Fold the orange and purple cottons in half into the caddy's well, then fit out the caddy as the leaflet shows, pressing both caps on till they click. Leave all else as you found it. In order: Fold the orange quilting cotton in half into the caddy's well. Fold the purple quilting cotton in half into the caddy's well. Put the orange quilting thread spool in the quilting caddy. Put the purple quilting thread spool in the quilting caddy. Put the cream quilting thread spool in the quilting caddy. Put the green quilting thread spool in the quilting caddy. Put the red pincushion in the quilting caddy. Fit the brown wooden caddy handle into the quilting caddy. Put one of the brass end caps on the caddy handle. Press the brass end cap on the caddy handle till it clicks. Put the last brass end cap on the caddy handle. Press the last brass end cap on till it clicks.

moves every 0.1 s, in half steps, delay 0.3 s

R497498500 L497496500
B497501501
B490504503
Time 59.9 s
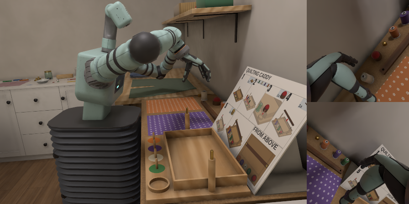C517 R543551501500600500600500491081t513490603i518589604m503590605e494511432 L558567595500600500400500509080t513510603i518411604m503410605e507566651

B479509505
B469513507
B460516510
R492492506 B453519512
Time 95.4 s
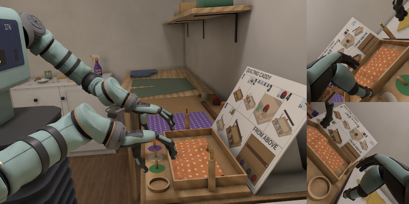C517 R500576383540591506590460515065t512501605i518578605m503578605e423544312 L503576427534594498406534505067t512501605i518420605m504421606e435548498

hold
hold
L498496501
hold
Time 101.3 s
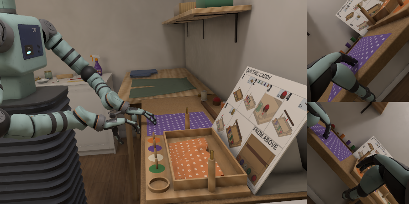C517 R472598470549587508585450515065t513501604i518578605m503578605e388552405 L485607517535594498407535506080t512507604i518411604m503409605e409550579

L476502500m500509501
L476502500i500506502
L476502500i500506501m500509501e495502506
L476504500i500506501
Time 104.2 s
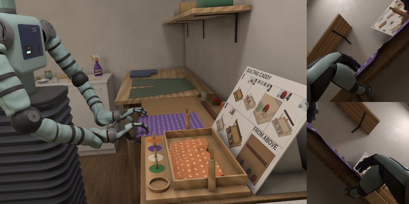C517 R483608492581558514557418509050t513508605i518569605m504571605e394562436 L481608541582557506443582496046t513491605i518431606m504432605e394558585

R496494498t500504500i500495500m500495500 L496492501t500496500i500506500m500504500
R494494499t500504500i500495500m500495500 L496494501t500496500i500506500m500505500
R494492499t500504500i500495500m500495500 L494494499t500496500i500505500m500504500
R494492499t500506500i500495500m500495500 L494492499t500496500i500506500m500505500
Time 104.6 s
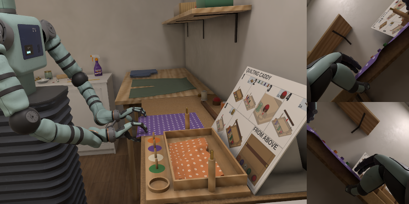C517 R483607491581558514557418509037t513514605i518562605m504564605e394562435 L480607541582557506443582496034t513485605i517437606m504438605e394558586

R494494499i500495500m500495500 L496492501t500495500m500504500
R494494499t499506500i500495500m500495500 L496494501t500495500i500506500m500505500
R496492501i500496500m500495500 L494494499t500495500m500505500
R496492501t500505500i500495500m500495500 L494492499t499495500i500505500m500506500
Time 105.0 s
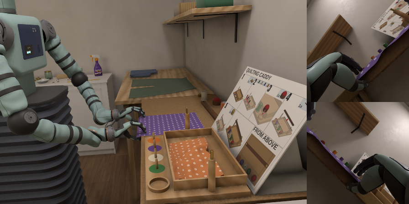C517 R482606491581558513557418510027t513518605i518557605m504559605e393562434 L480606541582557506443582496025t513481605i517444606m504443605e393558586

R494494499t500505500i500496500m500495500 L494494499t499495500
Rt500505500i500495500m500495500 L494496499t500495500i500505500m500506500
R496496498t500505500i500495500m500495500 Lt500495500i500507500m500506500
R494496499t500505500i500495500m500495500 L497496500t500494499i500507499m500506499
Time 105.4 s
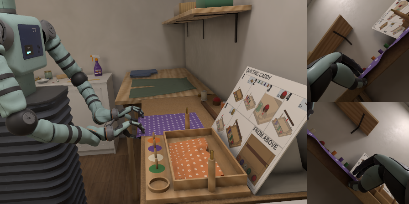C517 R481605491581558513557418509016t513524605i518551605m504553605e392562433 L479605541582557506443582496013t513475605i517449606m504449606e393558587

Rt500505500i500494500m500495500 Lt500494500i500509499m500508499
Rt500505500i500493499m500495500 L497498500t500495500i500509498m500508499
Rt500505500i500492498m500494500 Lt500500499i500504499m500504498
Rt500506500i500496499m500493499 Lt501494498i499507498m500506497
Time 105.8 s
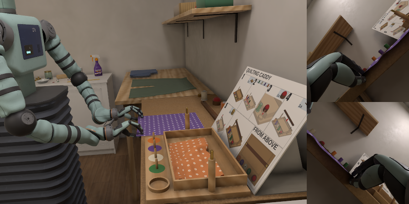C517 R480605491581558513557418509005t513530605i518548606m504547606e391562433 L478604541582557506443582496003t513469604i518453607m504452607e392558588

Rt500508499m500497498 L497502500t501490497i499509497m500507496
Rt500507498i499495498m500495497
Rt501511497i499491497m500493497
Rt501511496i499489496m500492497
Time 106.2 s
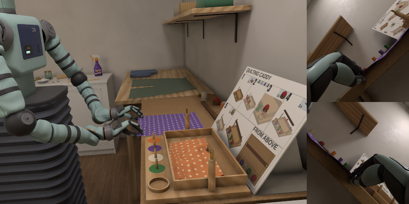C517 R480604491581557513557418509002t513531606i519546607m503546607e391562433 L478604541582557506443582496001t513468605i518455606m503454607e392558588

hold
Rm501492497
R499498498 L498498501
R500488500 L500488500500500503500
R503476500500500503500i498491497 L503476500
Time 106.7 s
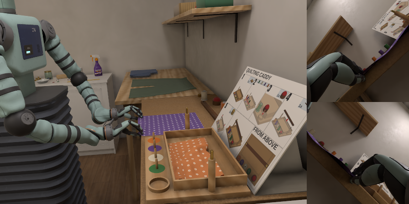C517 R480604491581557514556418509001t513532606i519546606m502546607e391562433 L478604541582557506443582496000t513467605i518455606m502454607e392558588

R504466499499500506500 L504466499501500504500
R507464500 L504464499501500504500i499508497m501505498
R504476499500500503500t501513496i498492497 L503476500500500503500t501490497i499509497
Rt501514496 Lt501489496m501506497
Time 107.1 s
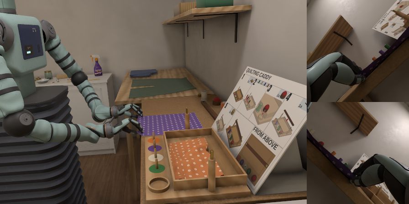C517 R481600491579559513559420510000t513532606i519543606m503543607e391562430 L479600541580559506441581496000t513468605i518456606m503456606e392557591

Rt501511497i499493498 Lt501488496i498510496
Rt501510497i500494498m500496498 Lt501487495i498510496m501507497
hold
Rt501511497i499494498
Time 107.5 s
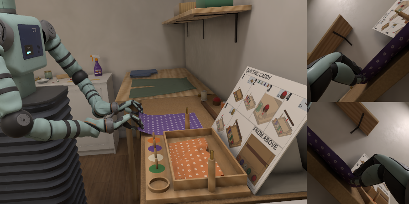C517 R482598491578561513560420510000t512532606i518543606m503543607e391562429 L479598541580560506440580496000t513468605i519457606m503456606e392557592

hold
hold
hold
R502470499499500506500 L503470500500500507500e510488518
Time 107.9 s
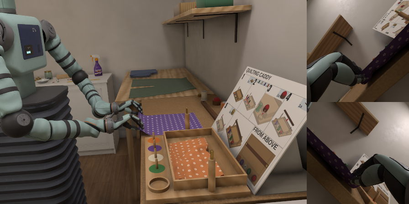C517 R482598491579561513560420510000t512531606i518543606m503543607e391562429 L479598541580560506440580496000t513468605i518458605m504460605e392557592

R506442498498500514500m501495498 L506442501499500516500e514478534
R509418499496502522500e511488473 L508418501498500521500e515474539
R510400500497502527500e525482473 L511402502497498527500e518470536
R510392500495500528500e540476480 L513392501496500529500e526468531
R510394500493498529500e549474490 L513392501498500528500e531468520
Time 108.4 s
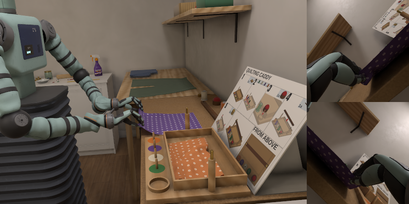C517 R483592491575565513564424510000t512532606i518543606m503544607e390561427 L480592541576565506435576495000t513468605i518458605m504460605e394554596

R508396501495498528500e554474501 L508394501499500527500e536472509
R506396501497500527500e556476514 L506394501498500526500e539474500
R501394502496500525500e554476525 L503394500497500524500e542476490
R498392501496498522500m500495497e555476537 L500394500498500521500e545476481
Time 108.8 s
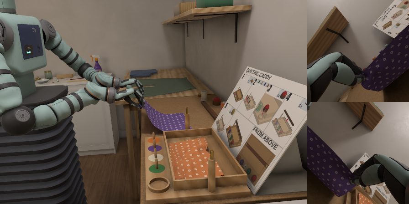C517 R485570491560579510578439512000t512532606i518543606m503543607e398556422 L483570541561579505421561494000t513468605i518458606m504460605e399548603

R498394501497500519500e555474547 L499394498499500520500e548478471
R500396500497500519500e558470559 L499396498499500520500e550478460
R500396500497500519500t501513496i499493497e558464569 L499396498498500521500e554472452
R497400500497500519500t501514496i499492497m501494497e556458570 L499400498499500520500e555468447
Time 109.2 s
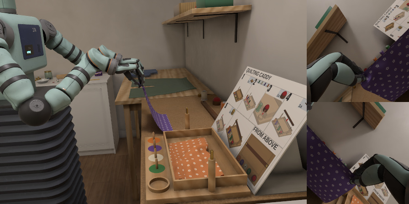C517 R485544491543590508589456515000t512532606i518543606m503543607e413550430 L483544542544590503410544493000t513467605i518457606m504460605e411541599

R499416498496500515500t501515495i499491496e554450545 L497416500499500516500e546470451
R499436498496502512500t501515495i499490496e544452525 L497436500498500511500
R496464498497502507500t501512496i499492497m500495497 L497464500
Rt501510497i499493498 L497486500501498502500
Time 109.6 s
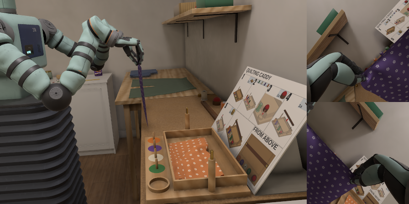C517 R485525491531595506594469516000t512532606i518544606m503543607e422544441 L483525541531595502405531493000t513467605i518457606m504460605e420536591

R497496500m500495498
L497498500
hold
hold
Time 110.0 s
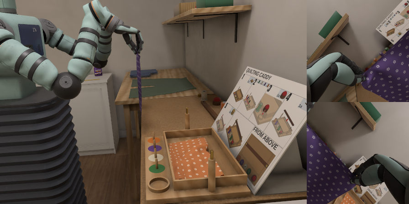C517 R485517491525597504595474516000t512532606i518544606m503543606e428537445 L483517541526597502404526492000t513467605i518457606m504460605e424533585

L497498500
hold
hold
L497498500
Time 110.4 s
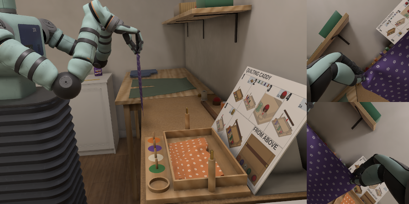C517 R485517491525597504595474516000t512532606i518544606m503543607e428537445 L483517541526597502404526492000t513467605i518457606m504460605e424533585

hold
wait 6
B501496500
B503487500
B506477500
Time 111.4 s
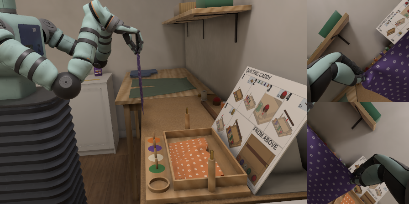C517 R485517491526597504595474516000t512532606i518544606m503543607e428537445 L483517541526597502404526492000t513467605i518457606m504460605e424533585

B508467501
B511458501
B513451501
B514445501
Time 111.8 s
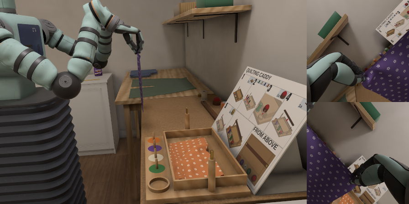C517 R487516485526597504595474516000t512532606i518544606m503543607e431537435 L485517536526596501404526492000t513467605i518457606m504460605e427533576

B515440501
B516438501
B516436500
B516435500
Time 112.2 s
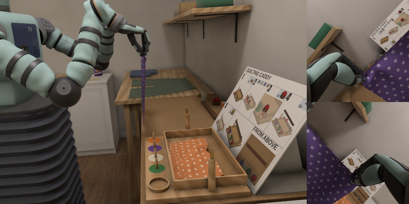C517 R494517462525597504595474516000t512532606i518544606m503543607e438537412 L492517513526597502404526492000t513467605i518457606m504460605e434533553

B516437501
B515440501
B514445501
B513451501
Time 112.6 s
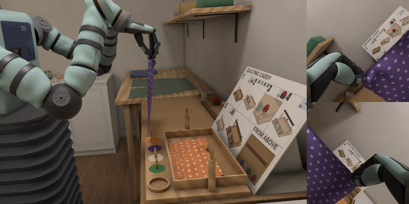C517 R501517438525597504595474516000t512532606i518544606m503543607e444537391 L499517488526597502404526492000t513467605i518457606m504460605e440533532

B510459501
B508467500
B506476500
B504486500
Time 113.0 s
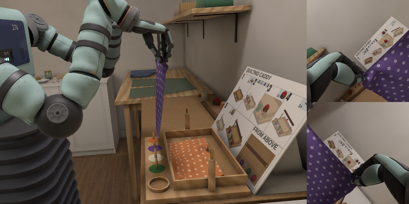C517 R510517411525597505595474516000t512532606i518544606m503543607e453537363 L507517461526597502404526492000t513467605i518457606m504460605e448533504

hold
hold
hold
hold
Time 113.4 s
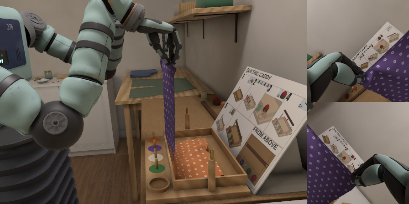C517 R512517402525597505595474516000t512532606i518544606m503543607e456537356 L509517452526597502404526492000t513467605i518457606m504460605e450533497

hold
hold
hold
hold
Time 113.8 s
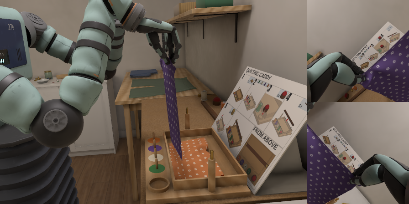C517 R512517404526597504595474517000t512532606i518544606m503543607e455537356 L509517454526597502404526491000t513467605i518457606m504460605e450533497

hold
hold
hold
hold
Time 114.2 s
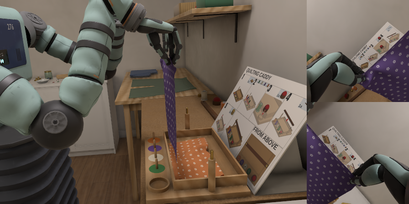C517 R512517403525597505595474517000t512532606i518544606m503543607e455537356 L509517453526597502404526491000t513467605i518457606m504460605e450533497

R500498497496500515500e516478499 L505498497499500516500
R505500497493500529500e526464509 L512502496497502531500
R508510497495500528500e519472503 L514510495498502528500
R508520497498500521500e510486498 L513520498499500520500e509488499
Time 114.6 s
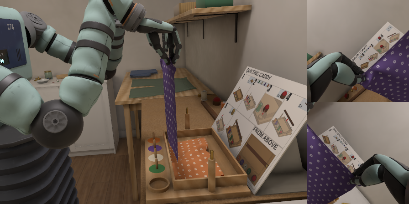C517 R512517403524597504596476517000t512532606i518544606m503543607e457535356 L509517454524597502403525491000t513467605i518457606m504460605e451532495

R516526499498500511500 L517526500498500511500i499510496e502492510
R524530500498500504500 L524530503
R530530501i499493497 L531530503500500500500
R536528502t501512496i499492497m501495497 L536528502
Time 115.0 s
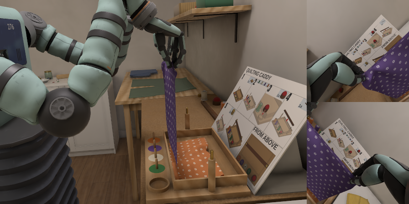C517 R514521402505600501598495517000t512532606i518544606m503543607e459532357 L513521453505600501400505492000t513467604i518457606m504460605e453529493

R539528500t501513496i499491497m501494497 L538528503
R539530500502500496500t501514496 L538528503500500497500
R538530503503500493500t501515495i499489496 L537530501500500493500
R538534503501500492500t501517494m501493496 L537534501500500490500
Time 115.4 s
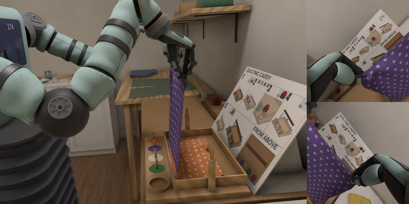C517 R522528403504600500598496517000t512532606i518544606m503543607e460531354 L520528453504600500400504492000t513467605i518457606m504460605e453529494

R538536503502500489500 L538538503500500490500
R540538501502500486500t501518494i497490496 L538540503501500487500
R542542500502500486500m500492496 L538540503500500486500
R540542501504500488500 L538542503501500487500
